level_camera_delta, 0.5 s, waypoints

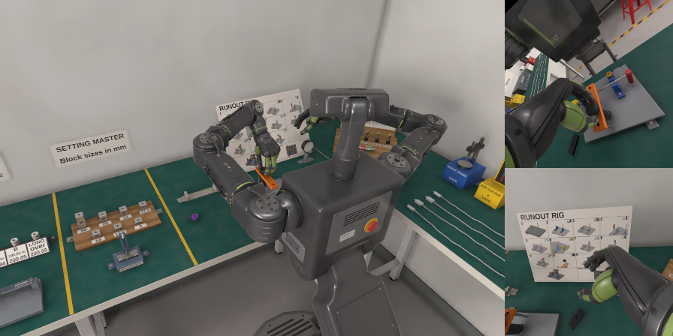R 212 679 1276, -63 76 -16, -24 0 97, 45, tips 15 17 124, 24 76 126, 6 76 126, -10 40 66, -21 39 60. L 62 754 1089, 1 100 0, -56 1 83, 25, tips 16 -27 124, 24 -67 125, 6 -66 124, -10 -43 56, -22 -42 51. Base. Camera 882, 1 57 82, 100 -2 0

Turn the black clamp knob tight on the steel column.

R501500500500500500501t500500500i500500500m500500500r500500500l500500500 L499499498500455502506t500504500i500496500m500496500r500500500l500500500 B500500500
